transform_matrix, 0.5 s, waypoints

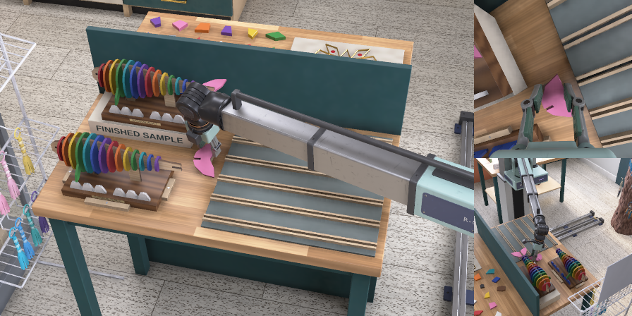R 888 -378 34, 0 -30 -95, -93 35 -11, 39. Base. Camera 412 955 1384, 20 -68 -70, -97 -25 -4
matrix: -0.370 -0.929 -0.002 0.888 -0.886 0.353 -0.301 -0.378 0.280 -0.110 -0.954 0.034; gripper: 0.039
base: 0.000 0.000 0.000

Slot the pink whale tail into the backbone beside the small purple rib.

matrix: -0.411 -0.911 -0.010 0.884 -0.887 0.403 -0.224 -0.368 0.209 -0.083 -0.974 0.053; gripper: 0.028
